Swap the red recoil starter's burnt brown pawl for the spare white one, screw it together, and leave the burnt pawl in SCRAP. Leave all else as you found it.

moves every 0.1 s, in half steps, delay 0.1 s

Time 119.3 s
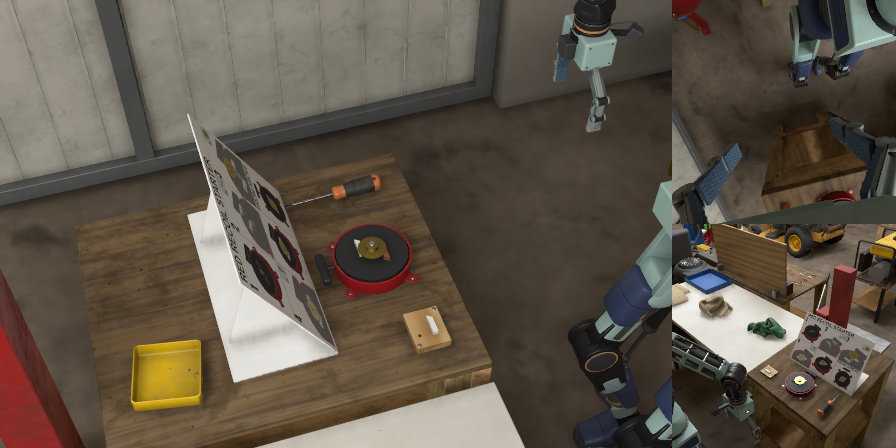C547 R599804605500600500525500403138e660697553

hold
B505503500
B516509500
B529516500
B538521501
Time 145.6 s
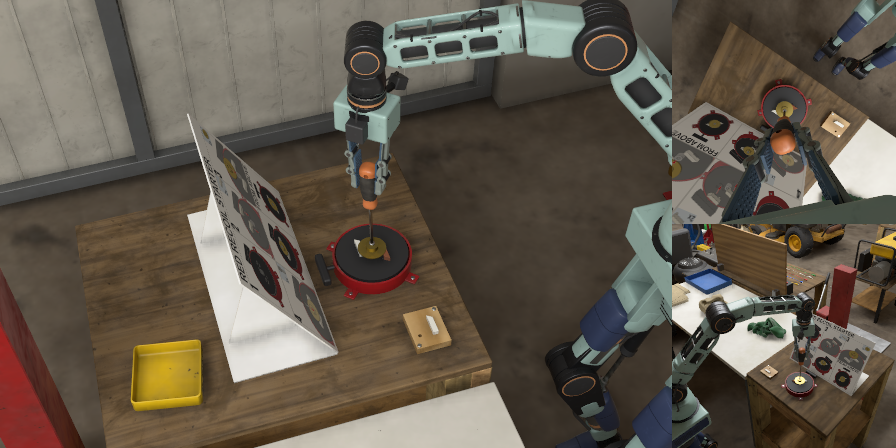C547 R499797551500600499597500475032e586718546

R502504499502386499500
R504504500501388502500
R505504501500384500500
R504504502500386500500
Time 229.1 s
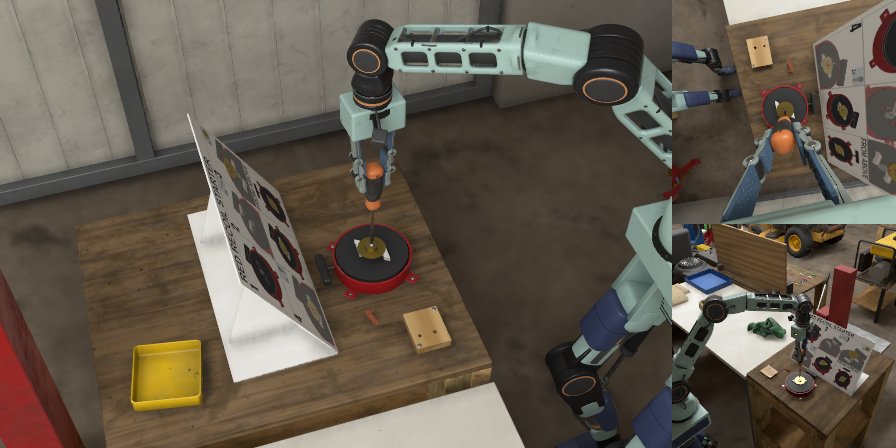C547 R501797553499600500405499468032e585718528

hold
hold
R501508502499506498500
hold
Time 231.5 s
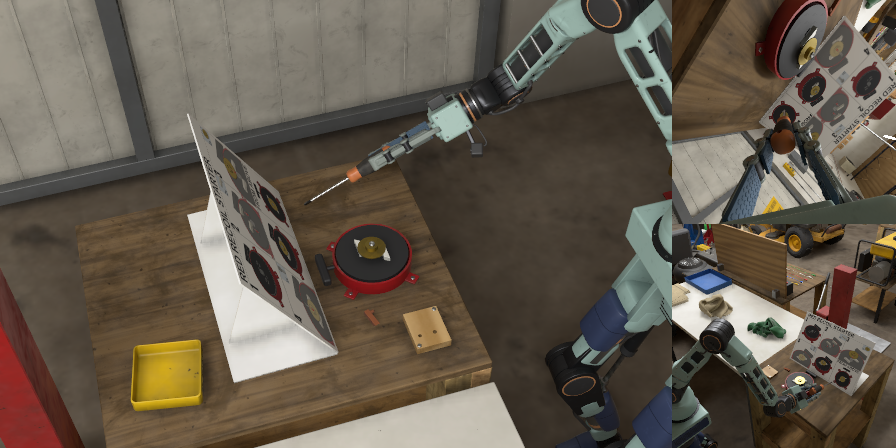C547 R505827593410535476506454411032e591729579

R476584537550488554500
R478578529548490546500
R483570522538494538500
R490550511521498520500
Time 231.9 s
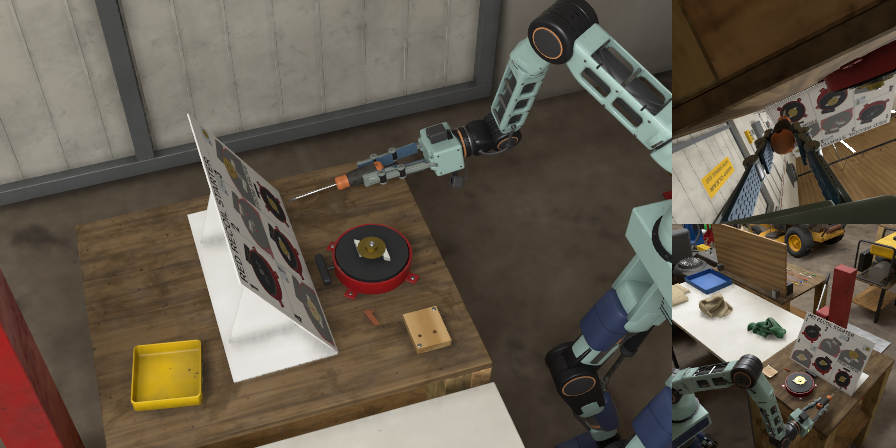C547 R500847601404507474526496403032e581759593

R496532500507500505520
R498514497
R501506497
hold
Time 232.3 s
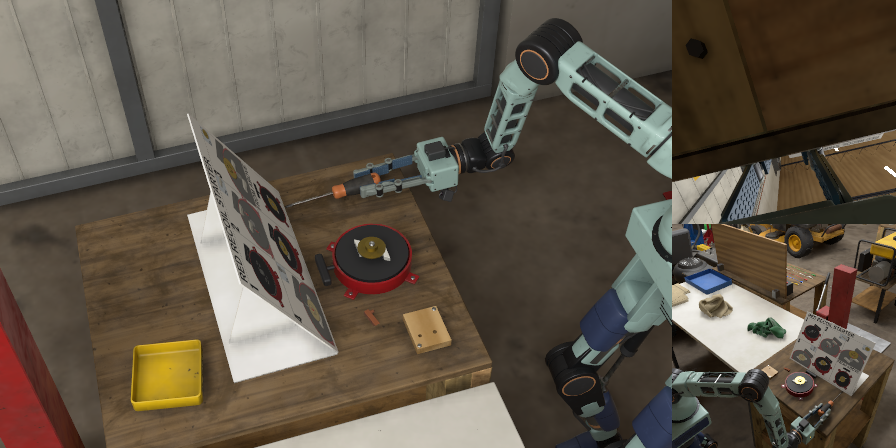C547 R500851602404505474526500403046e580764594

hold
hold
hold
hold
R503486501504500491500
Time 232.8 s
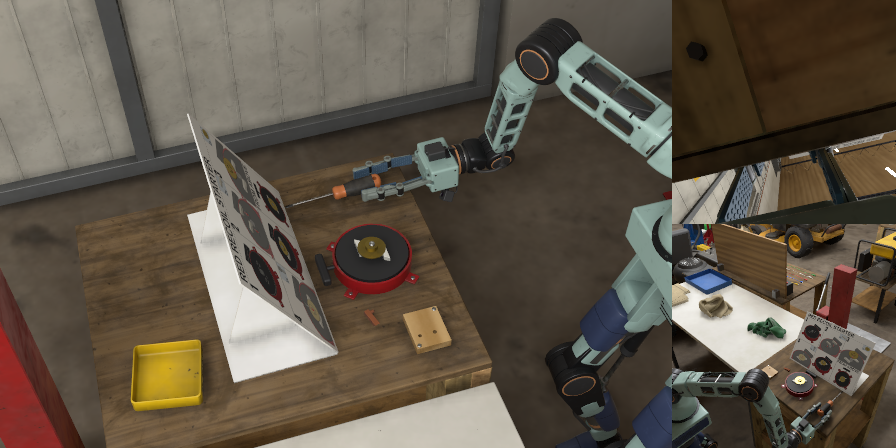C547 R500851601404506474526500403052e580764594

R505470501507500477500
R510450497510498462500
R513442490512500449470
R506448462511506440500
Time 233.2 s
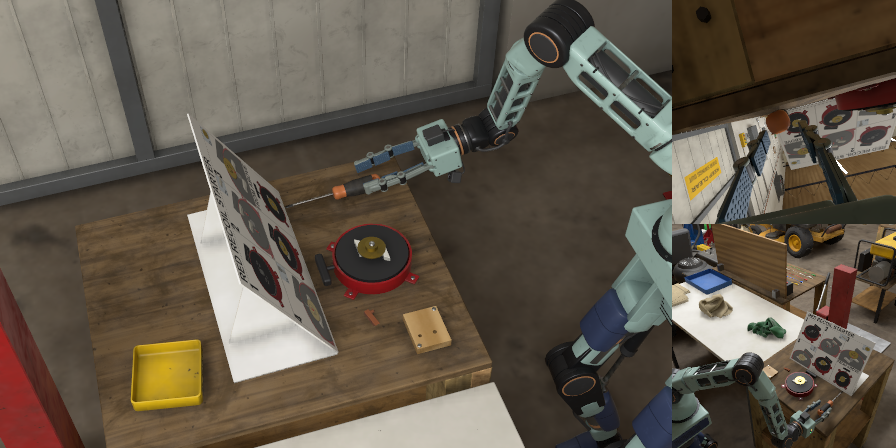C547 R502842601409532475526499403052e582740582

R498462429508512438500
R496476417505514441500
R496482417504514444500
R496486426504514451500
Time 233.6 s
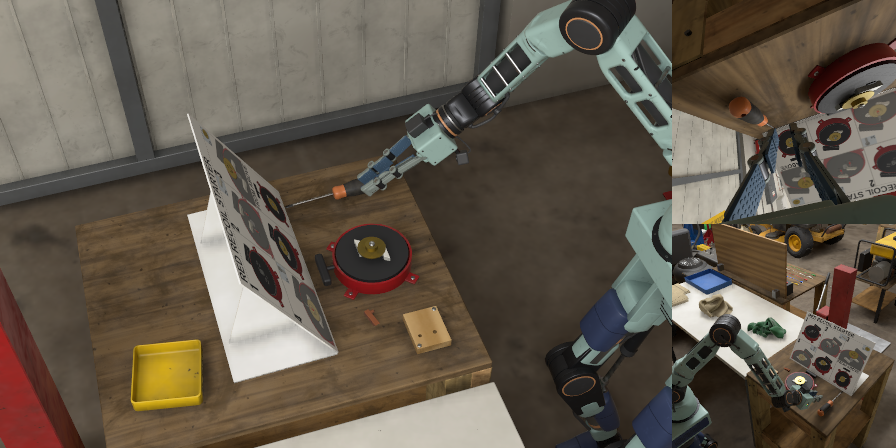C547 R502836585429569485515494401022e590718556

R493486432504512456500
R494488439504512459500e492492407
R495488440504512459500e478508395
R496486430504512456500e470520393
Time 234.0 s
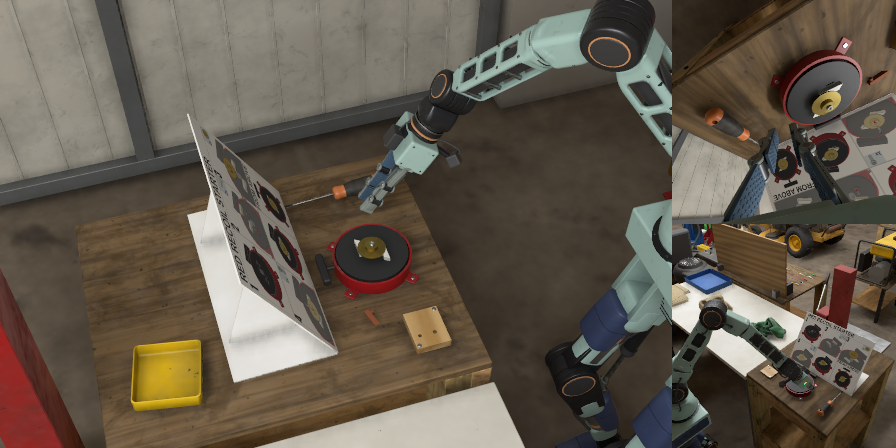C547 R500832571453588493504494400022e589715536

R498486429505512453500e464532407
R499490422504514447500e453550419
R500494412505518441500
R501502407502534452500
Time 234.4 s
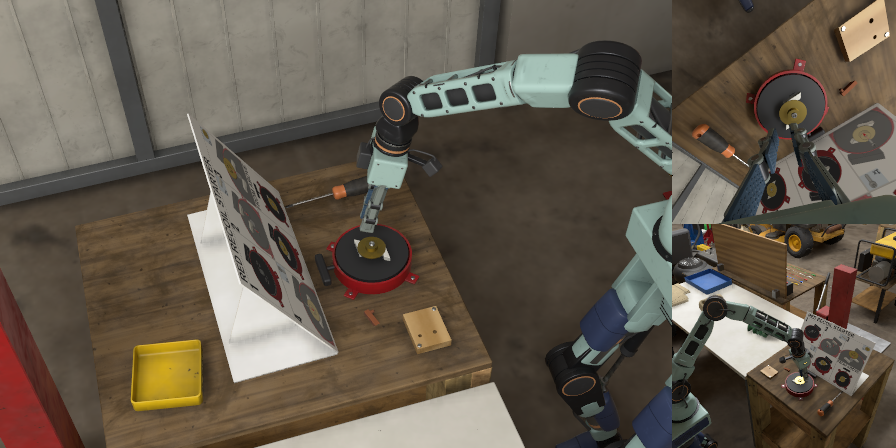C547 R499829554488599499491498400022e580725518

R503514406500554472500
R507524405498568489500
R506532406498572497500
R505536409499572498500e507528436
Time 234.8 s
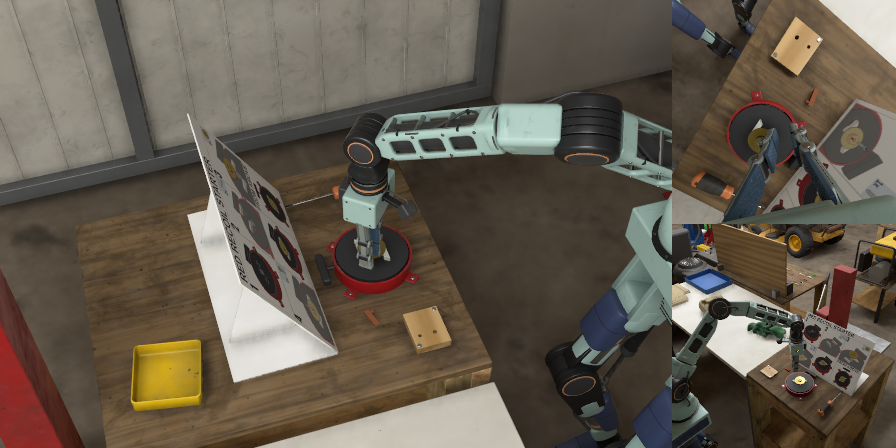C547 R499834531500600500442500419022e577733505

R504536412500572500500e509530437
R505532425500560500500e509524448
R504520451498540501500e506516466
R501510478498520501500e503508485
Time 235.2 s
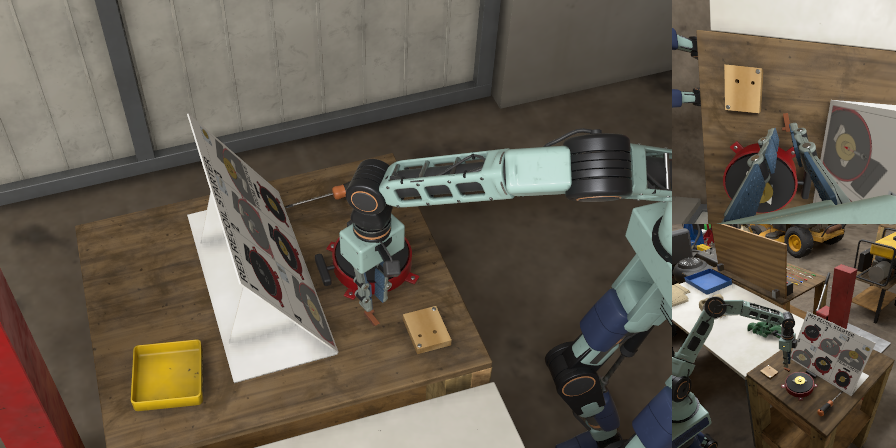C547 R500839518500600500416500445022e579738494

R500506493
R499502498500502500500
hold
hold
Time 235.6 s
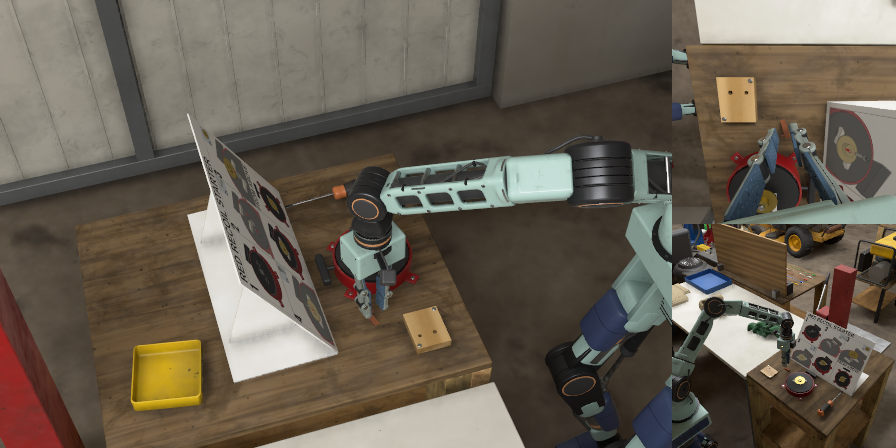C547 R500840517500600500414500448022e579739493

R500510500
R500522500
R500532500
R498534501
R500530500
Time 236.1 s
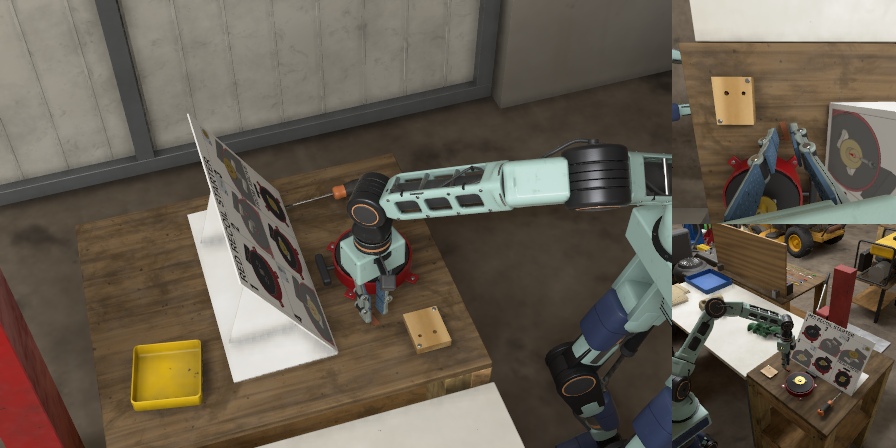C547 R500845517500600500414500448022e577741493

R499522498
R499514498
R500508500500500500478
R500504500
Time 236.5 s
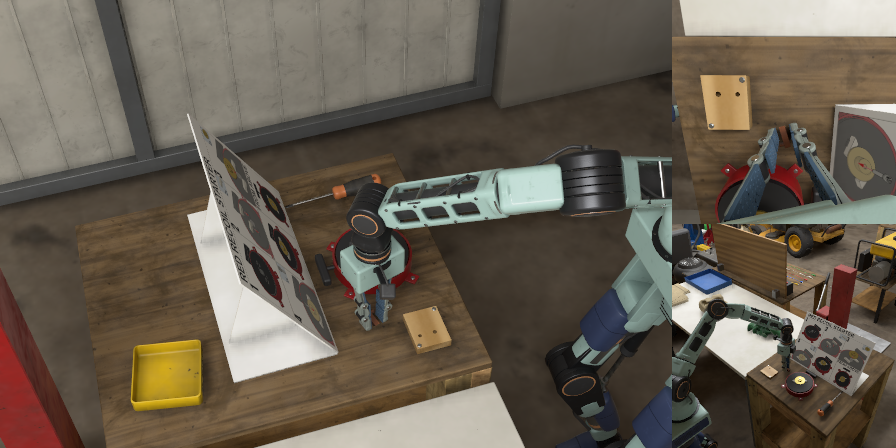C547 R499850517500600500414500448022e576743493

hold
hold
hold
hold
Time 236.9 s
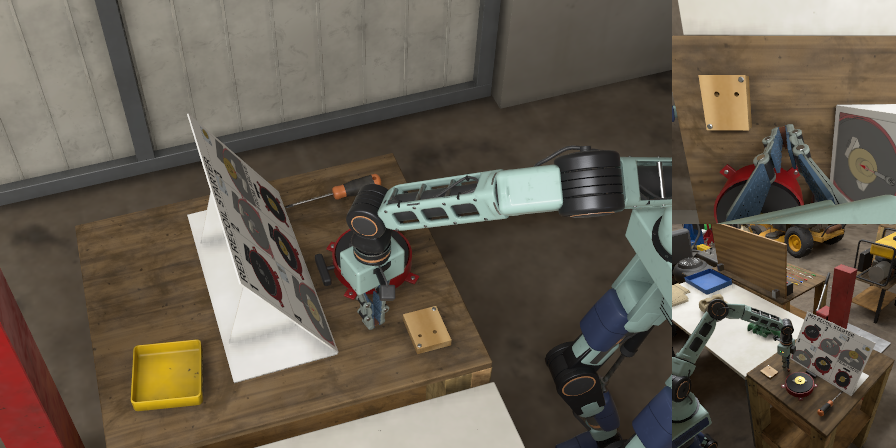C547 R499850517500600500414500448009e576743493

R500498500
R500488500
R500476500
R500458500
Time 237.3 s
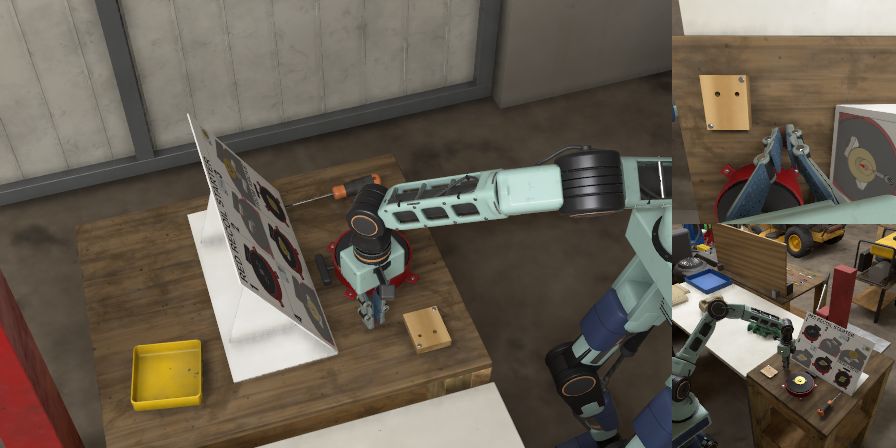C547 R499848517500600500414500448009e577741493

R500448500
R501454502
R501470502
R500486500
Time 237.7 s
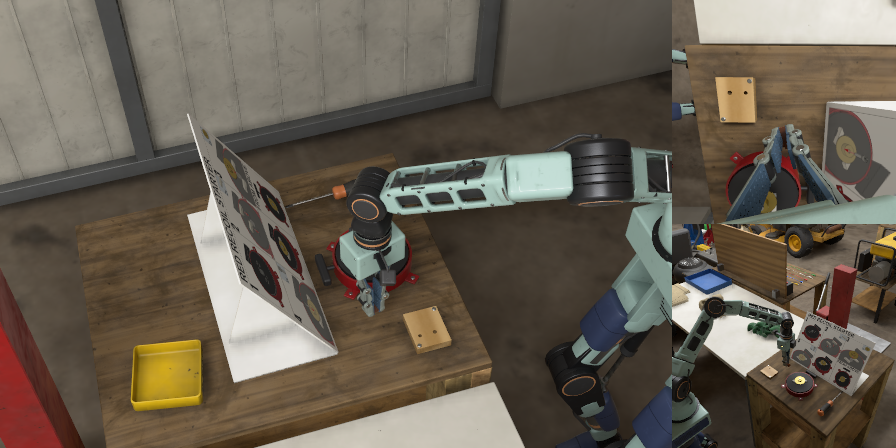C547 R500838517500600500414500448009e580737494

hold
R500500500
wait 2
R500500504500498500500
R501496513501498502500
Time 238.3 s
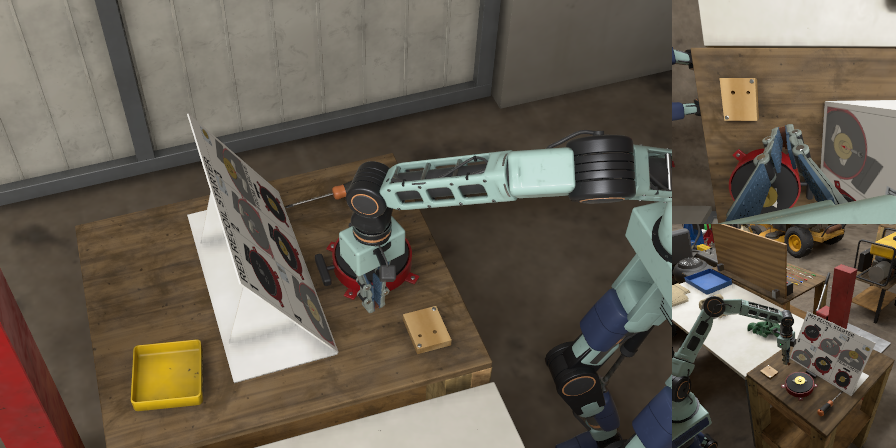C547 R499837517500600500415500448009e580737494

R502490524504496502500e504484514
R503484537505494504500e508472525
R502478547507490505500e510464536
R502470555507488505500e515458545
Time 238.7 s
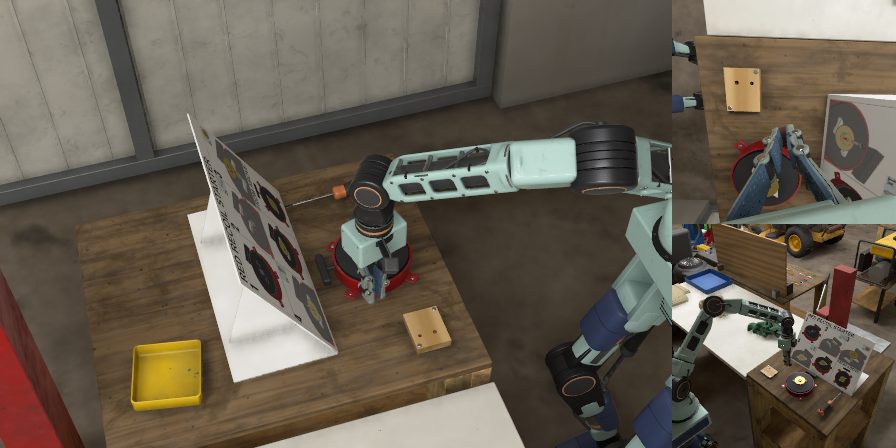C547 R500835524498600503417500445009e581731499

R503460561508486507500e520452551
R504450567511482507500e528446560
R505438571512478509500e534442570
R502428575511474510500e543442577
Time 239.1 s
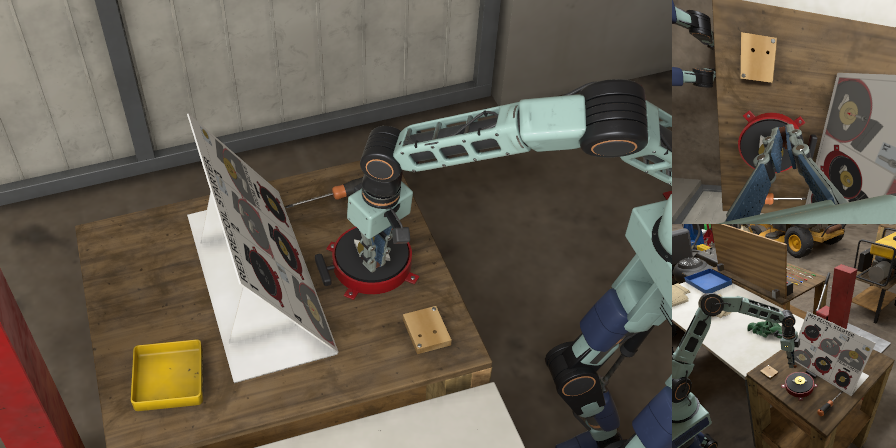C547 R501825537492599510424500435009e587720513

R503420577511474510500e549444580
R506416573511474510500e553450575
R505414569509474511500e556458569
R509420562508476509500e554466561
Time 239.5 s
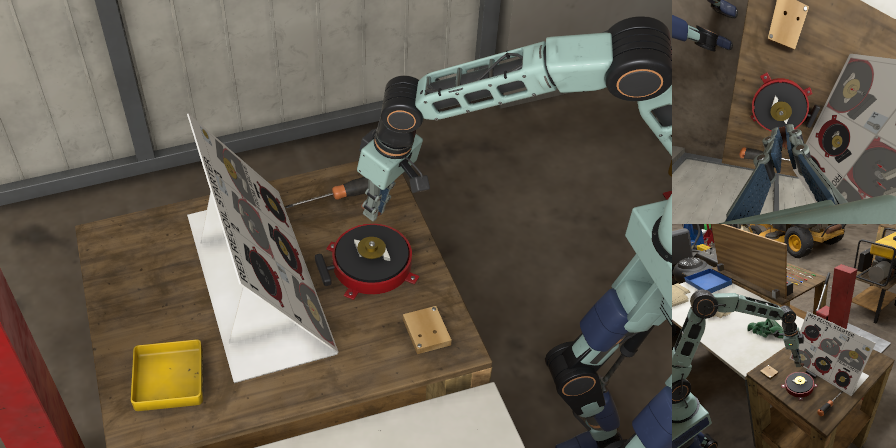C547 R502808553481597515439500421009e599709529

R510424557508480509500e551472551
R510426552505482509500e549476541
R511430547505482509500e545482534
R512434544505482509500e544484528
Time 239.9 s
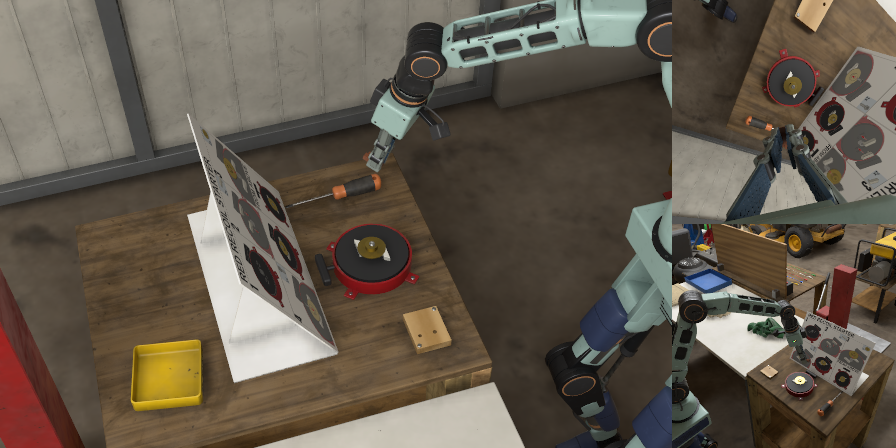C547 R504791565472595515452500412009e610703539

R513438539504486507500e538488522
R513442534501488506500e533490518
R513448530501488506500e530492512
R512454525503490505500e526492508
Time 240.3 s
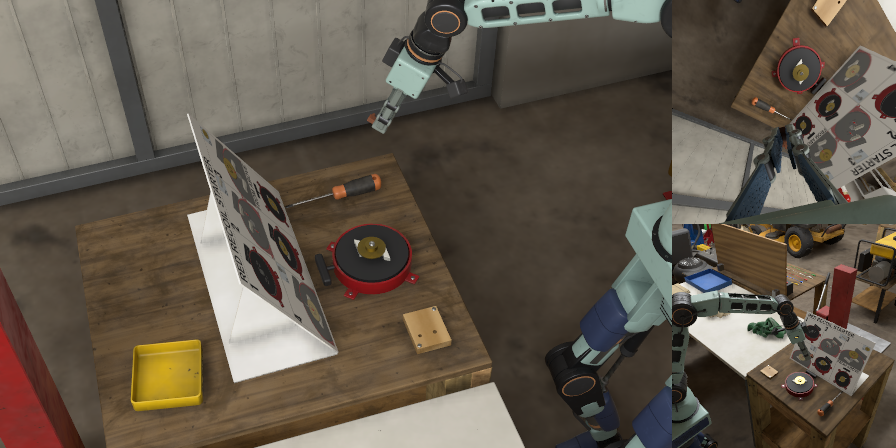C547 R507776575464592514463500407009e618701543

R510460522502492503500e522494506
R507468517502494503500e516496504
R505476513502496503500
R505484509501498502500
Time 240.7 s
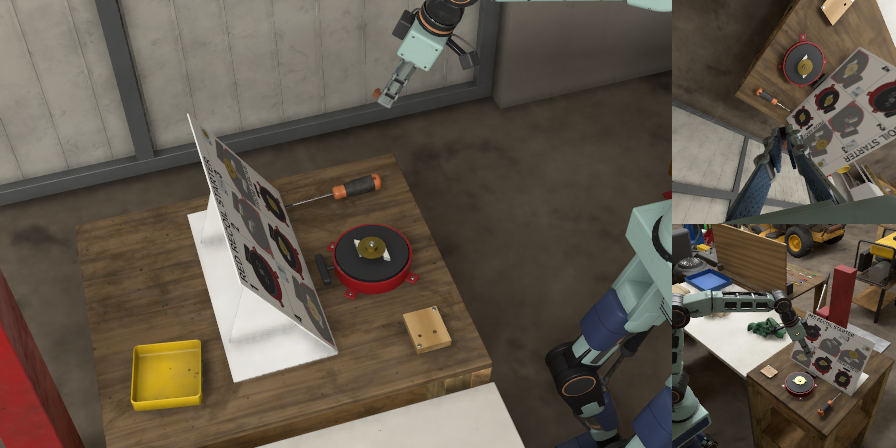C547 R509769578461591514468500405009e622700543

R502492503
hold
hold
hold
